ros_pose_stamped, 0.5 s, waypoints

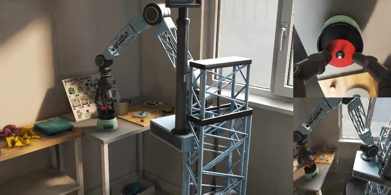R 604 290 160, 0 0 -100, 100 -4 0, 37, tips 0 -31 176, 30 100 175, 0 29 178, -30 95 176. Base. Camera -1301 1128 776, 83 -49 -27, -51 -86 0
pose: {position: {x: 0.6039, y: 0.2902, z: 0.1596}, orientation: {x: 0.720, y: 0.694, z: -0.002, w: 0.001}}
gripper: {position: 0.0365}
thumb: {thumb_x: 0.0000, thumb_y: -0.0310, thumb_z: 0.1756}
index: {index_x: 0.0303, index_y: 0.0998, index_z: 0.1746}
middle: {middle_x: 0.0000, middle_y: 0.0288, middle_z: 0.1778}
ring: {ring_x: -0.0303, ring_y: 0.0952, ring_z: 0.1764}
base: {forward: 0.0000, left: 0.0000, turn_left: 0.000}

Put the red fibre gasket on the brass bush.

pose: {position: {x: 0.6037, y: 0.2899, z: 0.1208}, orientation: {x: 0.720, y: 0.694, z: -0.002, w: 0.001}}
gripper: {position: 0.0217}
thumb: {thumb_x: 0.0000, thumb_y: -0.0260, thumb_z: 0.1743}
index: {index_x: 0.0303, index_y: 0.0995, index_z: 0.1748}
middle: {middle_x: 0.0000, middle_y: 0.0222, middle_z: 0.1755}
ring: {ring_x: -0.0303, ring_y: 0.0948, ring_z: 0.1766}
